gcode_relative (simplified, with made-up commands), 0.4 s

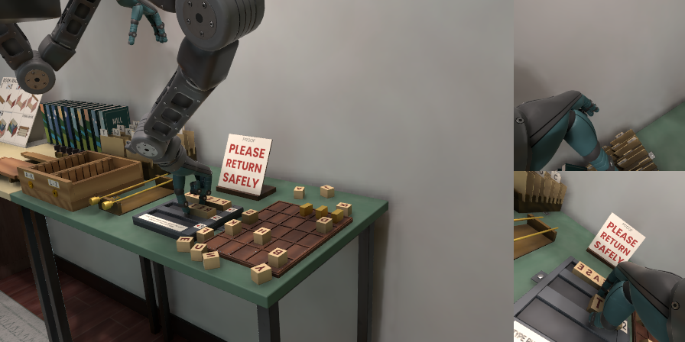R 249 -244 838, 1 1 -100, 100 1 1, 19, tips 15 24 124, 15 70 125, 6 44 64, -10 42 57. L 458 116 1211, 0 0 -100, -100 0 0, 96, tips 15 12 123, 21 -106 124, 4 -106 125, -13 -107 122. Camera -414 -1000 1235, 73 61 -31, 63 -78 -6

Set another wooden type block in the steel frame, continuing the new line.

T1 G91 G1 X-2.4 Y-2.4 Z15.6 A0.0 B0.0 C0.0 S23.2
T1 M100 (thumb) -0.1 -2.5 0.0
T1 M100 (index) -0.1 3.7 0.1
T1 M100 (middle) 0.0 -0.4 6.4
T1 M100 (ring) 0.0 -1.0 5.7
